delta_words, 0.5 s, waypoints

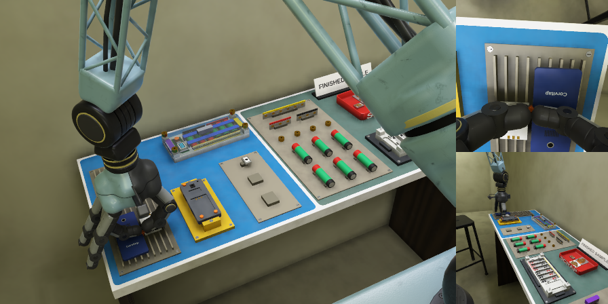R -214 653 588, 0 100 0, -92 1 -40, 0, tips 0 -14 158, 30 105 172, 0 10 160, -30 109 170. Base. Camera 670, -4 62 78, 100 7 0

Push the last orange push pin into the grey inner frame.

R right 1 up 21 away 1t500507496i500491504m500489494r500493504 B500500500
